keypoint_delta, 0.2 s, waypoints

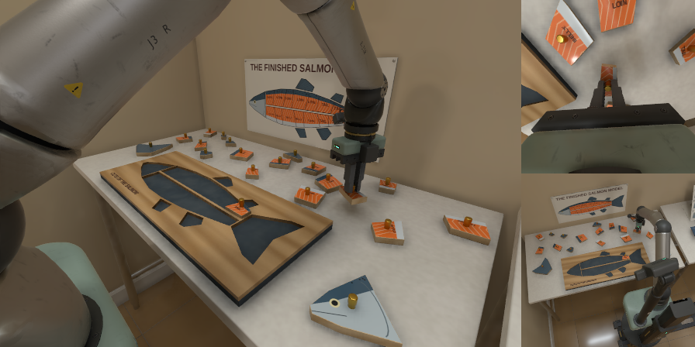R 212 287 546, 0 100 0, 93 0 36, 12. Base. Camera 1172, -1 42 91, 100 2 0

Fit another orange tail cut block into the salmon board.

R419466485512500517491500483
